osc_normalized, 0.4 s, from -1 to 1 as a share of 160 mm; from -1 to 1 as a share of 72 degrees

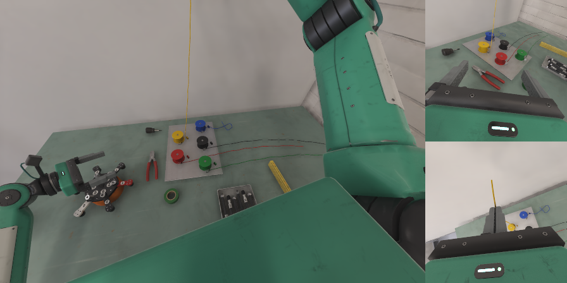R 759 -187 619, 62 5 -78, -33 -88 -33, 1. L 511 249 189, 39 -87 -30, -91 -41 1, 110. Base. Head -20 50. Camera 127 -25 641, 60 -22 -77, -34 -94 0

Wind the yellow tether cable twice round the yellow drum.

[0.002, -0.003, -0.007, 0.000, 0.000, 0.000, 1.00, 0.000, 0.000, 0.000, 0.000, 0.000, 0.000, -1.00, 0.000, 0.000, 0.000, 0.000, 0.000]
